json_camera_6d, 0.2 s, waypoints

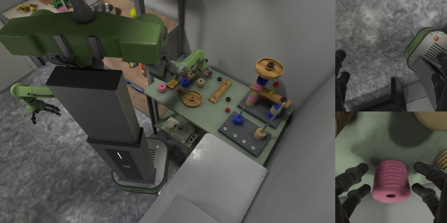R 294 -309 1574, 38 27 89, -59 -67 46, 65, tips 18 -40 147, 18 41 147, -18 41 147, -18 -41 147. L -757 29 1262, 3 54 84, 91 -36 19, 126, tips 18 74 147, 18 -74 147, -18 -74 147, -18 74 147. Base. Camera 1942, -3 -54 -84
{"right": {"position": [0.294, -0.309, 1.574], "rotation": [-0.717, 0.691, 0.091, -0.587, -0.669, 0.456], "gripper": 0.065, "thumb": [0.018, -0.040, 0.147], "index": [0.018, 0.041, 0.147], "middle": [-0.018, 0.041, 0.147], "ring": [-0.018, -0.041, 0.147]}, "left": {"position": [-0.757, 0.029, 1.262], "rotation": [-0.404, -0.761, 0.507, 0.914, -0.357, 0.192], "gripper": 0.126, "thumb": [0.018, 0.074, 0.147], "index": [0.018, -0.074, 0.147], "middle": [-0.018, -0.074, 0.147], "ring": [-0.018, 0.074, 0.147]}, "base": [0.000, 0.000, 0.000]}

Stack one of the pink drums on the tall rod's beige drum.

{"right": {"position": [0.296, -0.308, 1.575], "rotation": [-0.717, 0.691, 0.091, -0.587, -0.669, 0.455], "gripper": 0.045, "thumb": [0.018, -0.032, 0.147], "index": [0.018, 0.032, 0.147], "middle": [-0.018, 0.032, 0.147], "ring": [-0.018, -0.033, 0.147]}, "left": {"position": [-0.757, 0.030, 1.261], "rotation": [-0.392, -0.767, 0.507, 0.919, -0.345, 0.190], "gripper": 0.126, "thumb": [0.018, 0.074, 0.147], "index": [0.018, -0.074, 0.147], "middle": [-0.018, -0.074, 0.147], "ring": [-0.018, 0.074, 0.147]}, "base": [0.000, 0.000, 0.001]}
